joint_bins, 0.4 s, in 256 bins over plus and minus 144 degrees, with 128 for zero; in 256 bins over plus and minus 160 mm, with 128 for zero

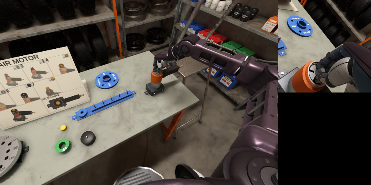R joints 74 63 -76 96 83 -50 2, 551 -247 166, 4 5 -100, 86 50 6, 3, tips 13 31 104, 22 48 106, 6 44 105, -9 36 47, -18 35 43. Torso joints 717. Base. Camera 124 -24 581, 59 -17 -79, -28 -96 0

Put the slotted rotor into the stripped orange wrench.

129 128 129 128 129 126 128 53 126 115 130 130 141 130 128 136 128 128 128 128 128 128 128 128 128 128 128
